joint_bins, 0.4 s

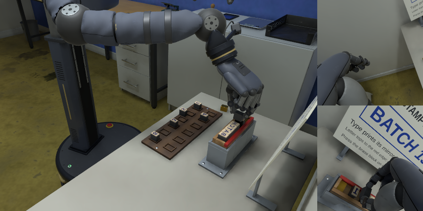R joints 64 37 -59 64 41 -65 43, 720 -333 122, -1 0 -100, 95 -30 0, 8, tips 15 30 124, 15 62 126, 7 44 63, -10 41 56, -22 41 51. L joints 88 18 -72 102 54 -101 74, 544 4 316, 0 0 -100, -100 0 0, 96, tips 15 12 123, 21 -106 124, 4 -106 125, -13 -107 122, -28 -104 102. Torso joints 721. Base. Camera 748 -896 481, -34 77 -54, 91 40 0

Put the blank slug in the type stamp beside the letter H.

123 126 128 125 125 134 129 0 128 128 128 128 128 128 128 128 128 128 129 127 128 129 128 128 128 128 128 128 128 128 255 128 128 128 128 128 128 128 128 128 128 128 128 128 128 128 128 128 128 128
